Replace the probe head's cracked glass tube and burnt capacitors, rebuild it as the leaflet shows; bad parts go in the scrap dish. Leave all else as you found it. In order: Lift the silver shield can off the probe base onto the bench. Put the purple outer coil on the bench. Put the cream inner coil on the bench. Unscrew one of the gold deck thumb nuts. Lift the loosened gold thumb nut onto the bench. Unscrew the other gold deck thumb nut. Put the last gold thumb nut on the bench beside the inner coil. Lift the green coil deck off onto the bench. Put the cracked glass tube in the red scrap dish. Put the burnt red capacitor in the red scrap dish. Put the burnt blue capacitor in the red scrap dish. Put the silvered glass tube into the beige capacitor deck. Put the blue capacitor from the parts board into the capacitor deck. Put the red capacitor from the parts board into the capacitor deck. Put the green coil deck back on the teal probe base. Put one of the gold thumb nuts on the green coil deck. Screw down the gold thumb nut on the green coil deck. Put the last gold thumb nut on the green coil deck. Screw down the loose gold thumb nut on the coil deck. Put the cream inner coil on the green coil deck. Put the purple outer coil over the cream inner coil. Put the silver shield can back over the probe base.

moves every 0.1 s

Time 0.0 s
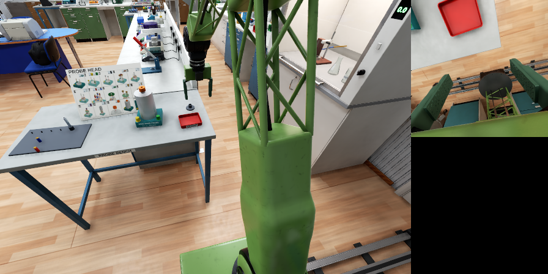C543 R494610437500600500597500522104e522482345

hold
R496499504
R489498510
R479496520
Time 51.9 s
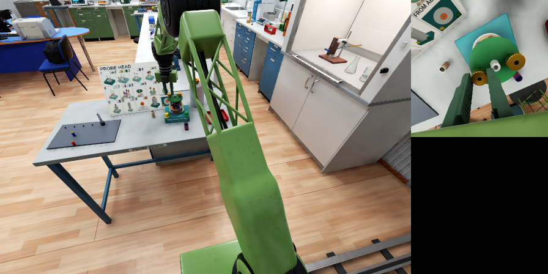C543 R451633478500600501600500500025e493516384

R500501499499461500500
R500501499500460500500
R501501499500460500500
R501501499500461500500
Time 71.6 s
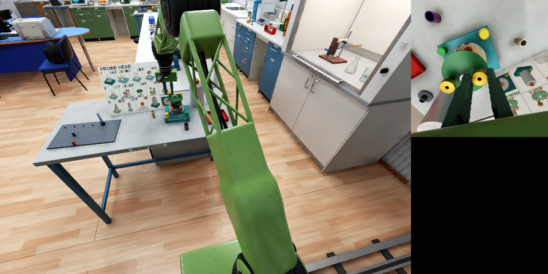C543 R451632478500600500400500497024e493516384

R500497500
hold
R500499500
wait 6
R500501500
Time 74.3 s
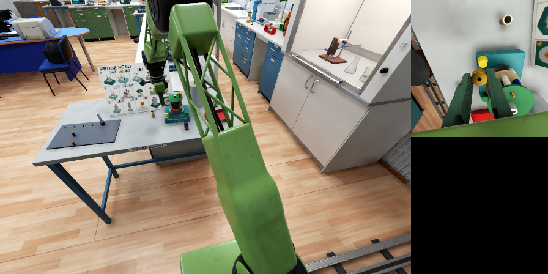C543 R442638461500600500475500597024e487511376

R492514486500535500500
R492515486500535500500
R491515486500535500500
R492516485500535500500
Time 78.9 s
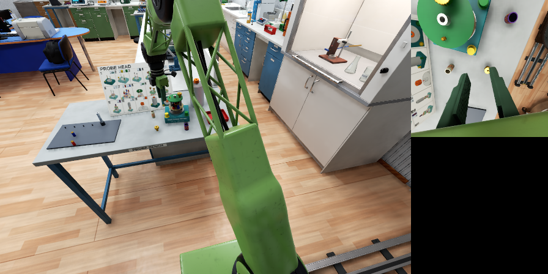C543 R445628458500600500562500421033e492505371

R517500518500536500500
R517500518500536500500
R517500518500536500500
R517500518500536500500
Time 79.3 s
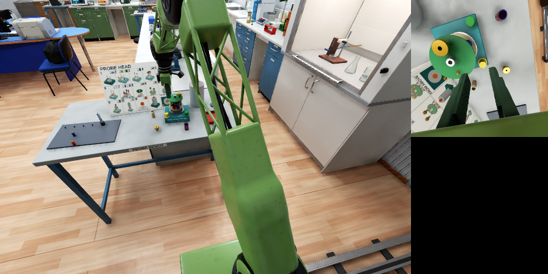C543 R453628467500600500504500400033e496507376

R517500518500536500500
R517500518500536500500
R516500517500534499500
R515500516500531499500
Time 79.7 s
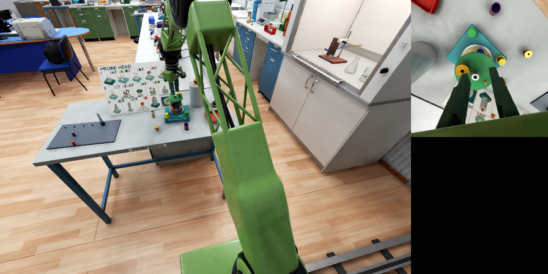C543 R461628475500600500451500413033e499510381

R512500512500525500500
R508499508501518500500
R504500505501511500500
R503500503500506500500
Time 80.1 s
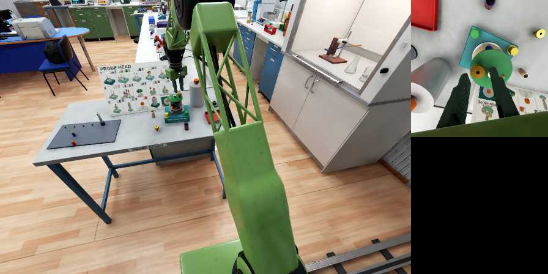C543 R465628479500600500428500431033e501511383

hold
hold
hold
hold
hold
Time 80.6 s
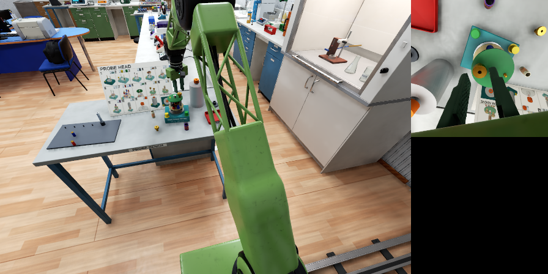C543 R465628479500600500427500432033e501512383

R500505500
R500509500
R500511500
R500511500
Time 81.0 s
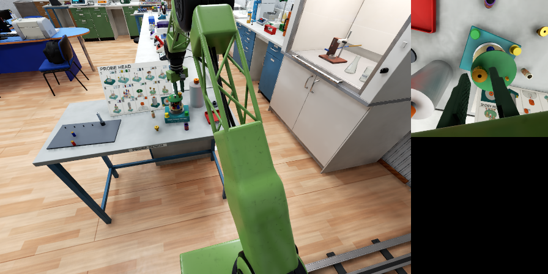C543 R465631479500600500427500432033e501513384

R500508500
R500505500
R500502500
hold
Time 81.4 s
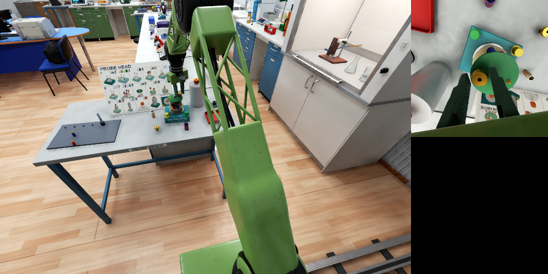C543 R465634479500600500427500432033e501514385

R500500500500500500480
R500499500
hold
hold
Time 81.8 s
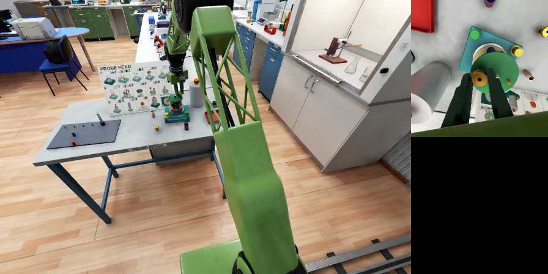C543 R465633479500600500427500432025e501514385

hold
hold
hold
hold
R500500500500488500500
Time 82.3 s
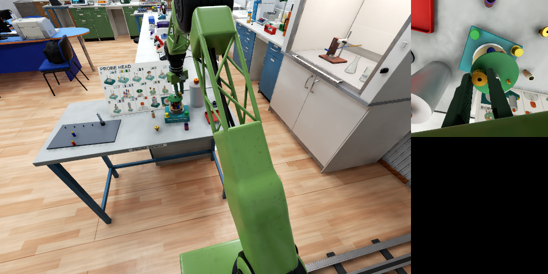C543 R465633479500600500428500430024e501514385

R500500500500477500500
R500500500500473500500
R500500500500474500500
R500500500500484500500
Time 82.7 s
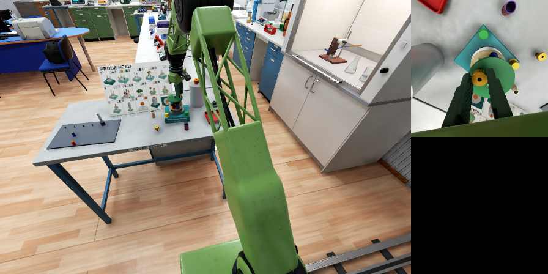C543 R465633479500600500459500409024e501514385

hold
hold
R500500500500483500500
R500500500500465500500
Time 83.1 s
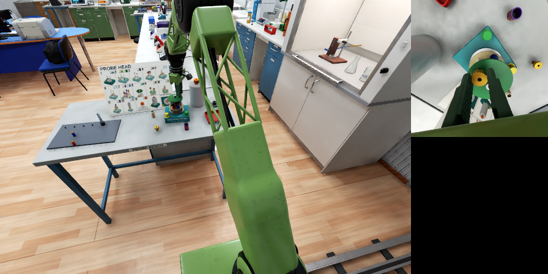C543 R465633479500600500478500402024e501514385

R500500500500460500500
R500500500500460500500
R500500500500459500500
R500500500500459500500
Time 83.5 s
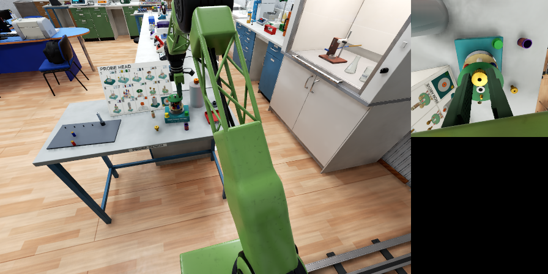C543 R465633479500600500539500408024e501514385

R500500500500460500500
R500500499500460500500
R500500499500459500500
R500500499500459500500
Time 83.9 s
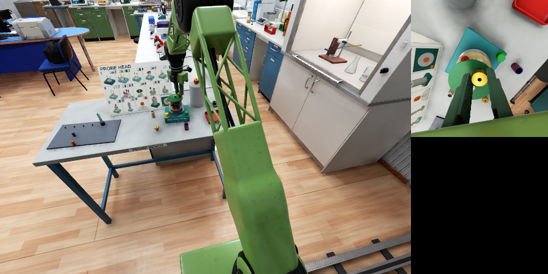C543 R465633480500600500586500448024e501513385

R500500499500460500500
R500500499500460500500
R500500499500459500500
R500500499500459500500
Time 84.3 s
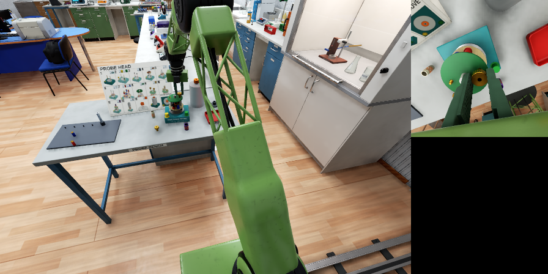C543 R465633480500600500600500508024e501513385

R500500499500459500500
R501500499500459500500
R501500499500460500500
R501500499500460499500
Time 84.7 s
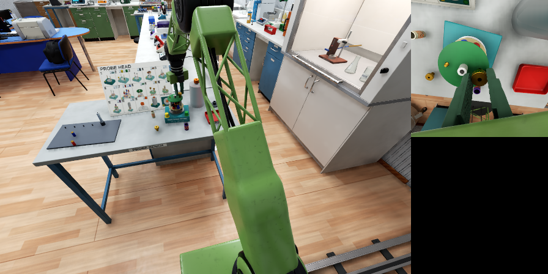C543 R465633480500600500576500565024e501513385

R501500499500459499500
R501500499500459500500
R501501499500460500500
R501501499500460499500
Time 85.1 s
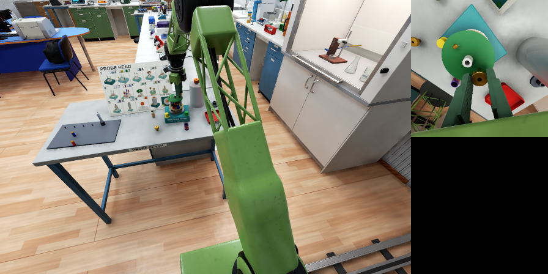C543 R465633480499600500531500595024e501513385

R501501500500459499500
R501501500500459500500
R501501500500460500500
R501501500500460500500
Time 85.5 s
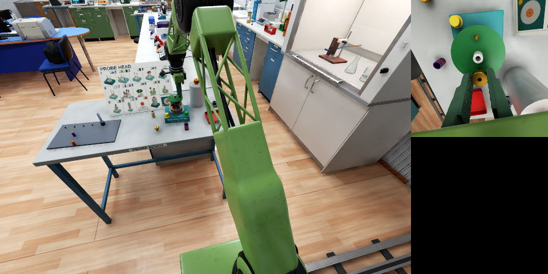C543 R465633479500600500470500595024e501514385

R501501500500459500500
R501501500500459500500
R501501500500460500500
R501501500500460500500
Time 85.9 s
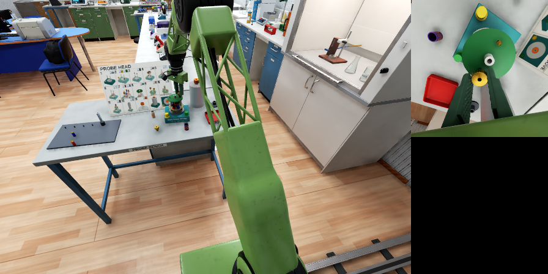C543 R465633479500600500420500560024e501514385

R501501500500459500500
R501501501500459500500
R501501501500469500500
R501501501501485500500
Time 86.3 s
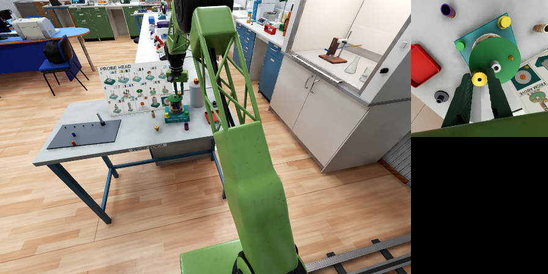C543 R465633479500600500400500505024e501514385

hold
hold
R500501501500501500510
R500501501500501500509
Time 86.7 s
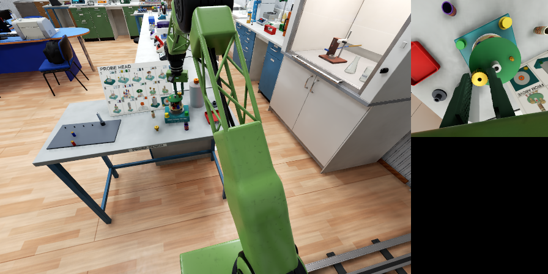C543 R465633479500600500400500503032e501514385

hold
hold
R500500500500503500500
R500500500500517500500
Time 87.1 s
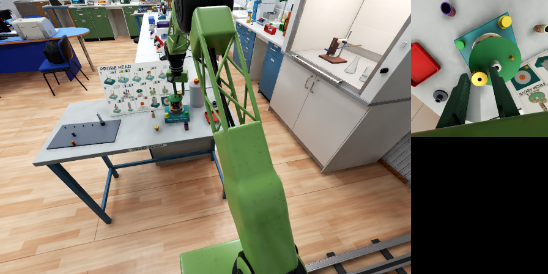C543 R465634479500600500400500506033e501514385

R500500500500532500500
R500500500500538500500
R500500500500539500500
R500500500500539500500
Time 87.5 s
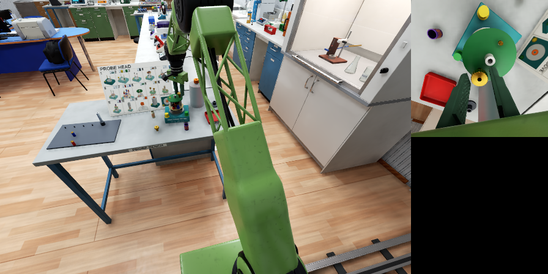C543 R465634479500600500417500556033e501514385

R500500500500539500500
R500500500500539500500
R500500500500539500500
R500500500500539500500
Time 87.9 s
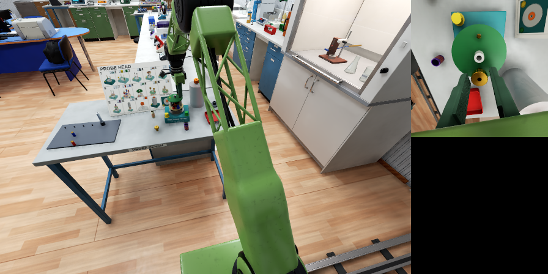C543 R465633479500600500471500596033e501513385

R500500500500539500500
R500500500500539500500
R500500500500539500500
R500500500500539500500
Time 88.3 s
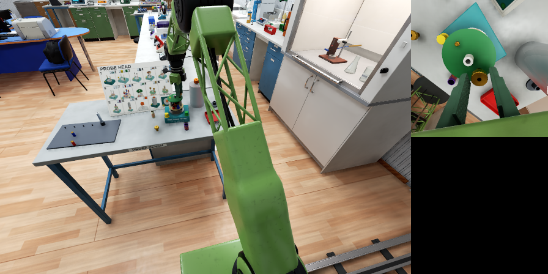C543 R465633479500600500523500597033e501513385

R500500500500539500500
R500500500500539500500
R500500500500539500500
R500500500500539500500
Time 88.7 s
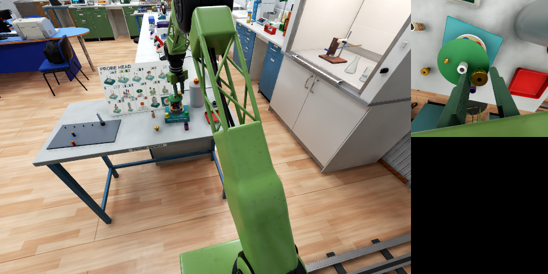C543 R465633479500600500574500567033e501514385

R500500500500539500500
R500500500500539500500
R500500500500540500500
R500500500500540500500
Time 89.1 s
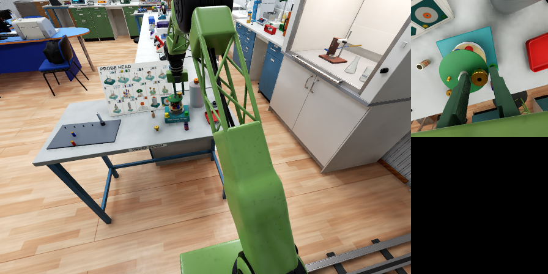C543 R465633479500600500600499505033e501514385

R500500500500539501500
R500500500500539501500
R501500500500539500500
R500500500500539500500
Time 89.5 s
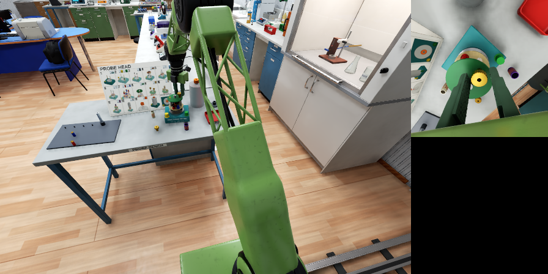C543 R465634479500600500585500448033e501514385

R500500500500539500500
R500500500500539500500
R500500500500539500500
R500500500500539500500
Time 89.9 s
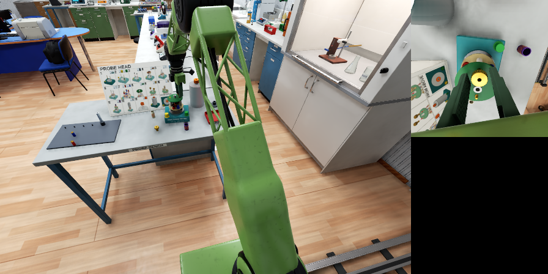C543 R465633479500600500541500409033e501514385

R500500500500539500500
R500500500500539500500
R500500500500539500500
R500500500500539500500
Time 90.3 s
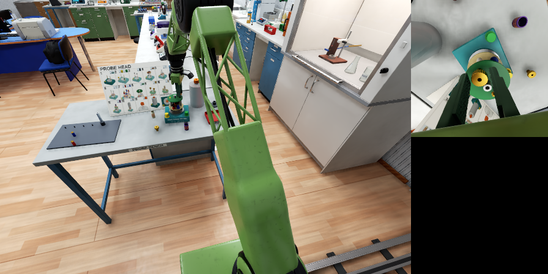C543 R465633480500600500489500401033e501514385

R500500500500539500500
R500500500500539500500
R500500500500539500500
R500500500500529500500
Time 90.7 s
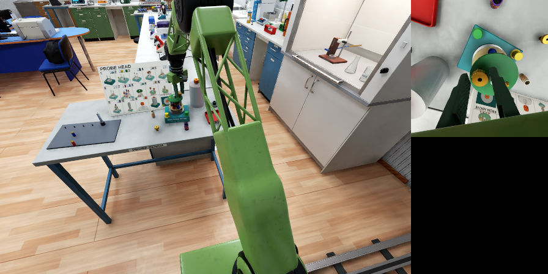C543 R465634479500600500431500428033e501514385

R500499500500513500500
R500499500
hold
R500499500500499500485
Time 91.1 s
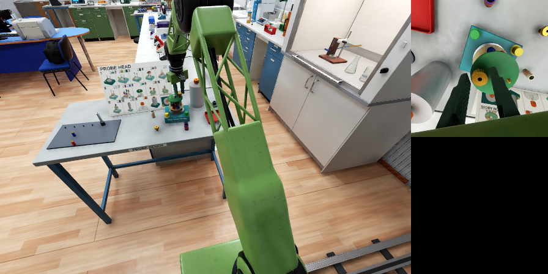C543 R465633479500600500426500432033e501513385

R500500500
hold
hold
R500500500500496500500
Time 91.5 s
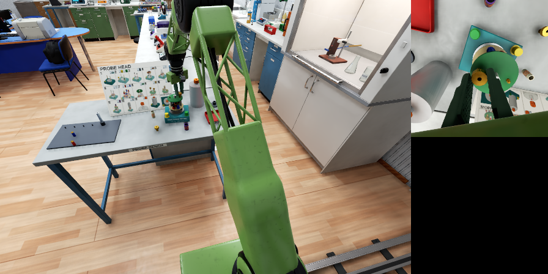C543 R465633479500600500427500432024e501513385

R500500500500482500500
R500500500500468500500
R500500500500462500500
R500500500500460500500
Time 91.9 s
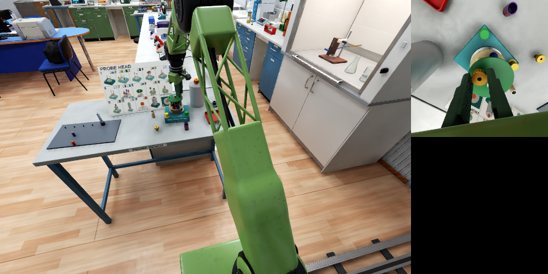C543 R465633479500600500460500408024e501513385

R500500500500460500500
R500500500500461500500
R500500500500461500500
R500500500500461500500
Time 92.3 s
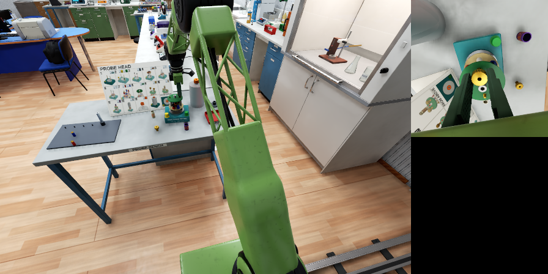C543 R465633479500600500520500402024e501513385

R500500500500461500500
R500500500500461500500
R500500500500461500500
R500500500500461500500
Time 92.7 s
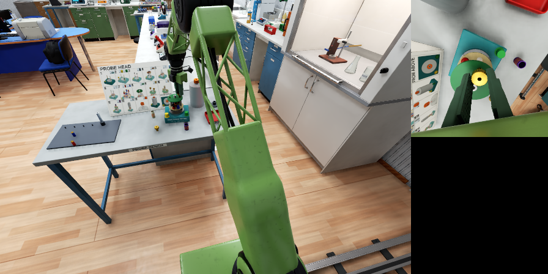C543 R465633479500600500577500436024e501513385

R500500500500461500500
R500500500500461500500
R500500500500461500500
R500500500500460500500
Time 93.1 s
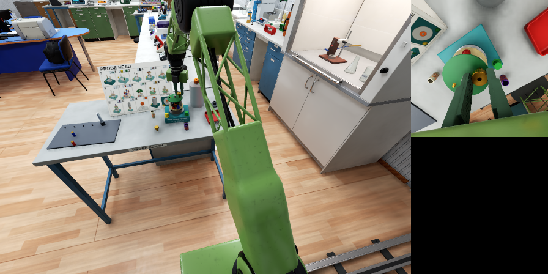C543 R465633479500600500600500491024e501513385

R500500500500460500500
R500500500500461500500
R500500500500461500500
R500500500500461500500
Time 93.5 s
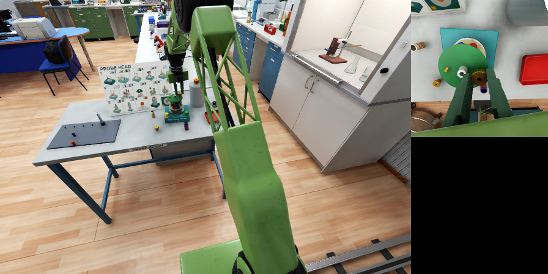C543 R465633479500600500587500549024e501513385

R500500500500461500500
R500500500500461500500
R501500500500461500500
R501501500500461500500
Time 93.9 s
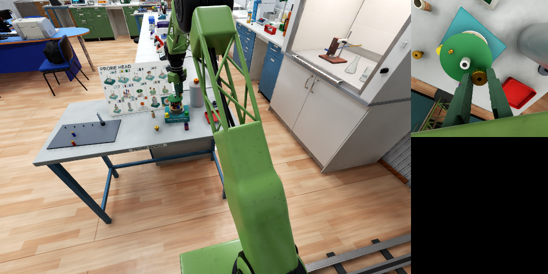C543 R465633479500600500544500590024e501513385

R500501500500461500500
R500501500500461500500
R500501500500461500500
R501501500500461500500
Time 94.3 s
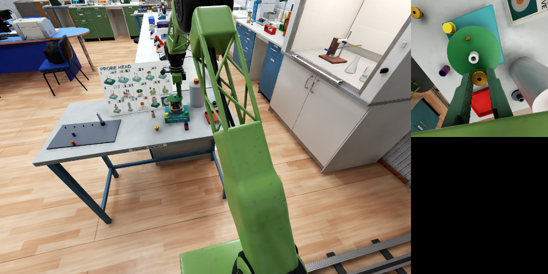C543 R465633479500600500485500599024e501513385

R501501500500460500500
R501501500500460500500
R500501500500461500500
R500501500500461500500
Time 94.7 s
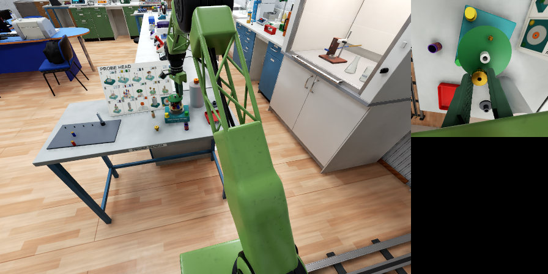C543 R465633479500600500431500573024e501513385

R501501500500461500500
R501501500500461500500
R501501500500461500500
R500501500500461500500
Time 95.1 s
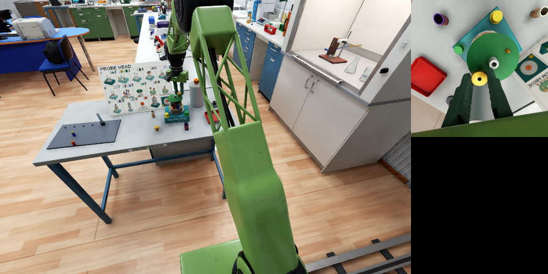C543 R465633479500600500402500521024e501513385

R500501500500473500500
R500501500500489500500
hold
hold
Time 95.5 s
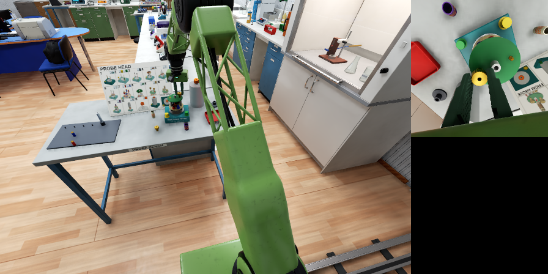C543 R465633479500600500400500503024e501513385

R501501500500501500510
R501501500500500500508
R500500500500500500500
hold
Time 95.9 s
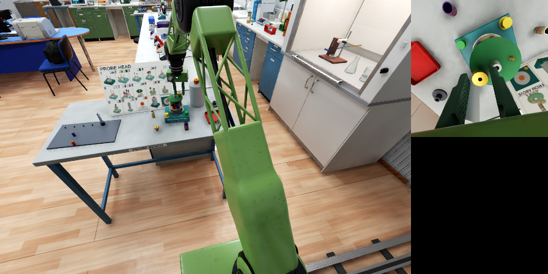C543 R465633479500600500400500503034e501513385

R500500500500505500500
R500500500500520500500
R500500500500534500500
R500500500500539500500
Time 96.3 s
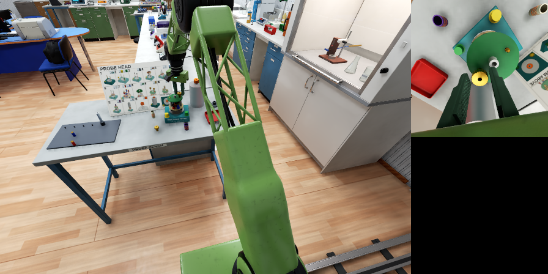C543 R465633479500600500408500539032e501513385

R500500500500539500500
R500500500500539500500
R500500500500539500500
R500500500500539500500
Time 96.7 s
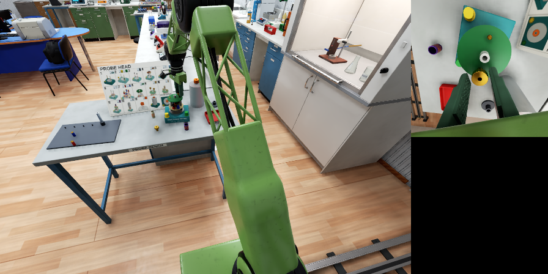C543 R465633479500600500446500584032e501513385

R500500500500539500500
R500500500500539500500
R500500500500539500500
R500500500500539500500
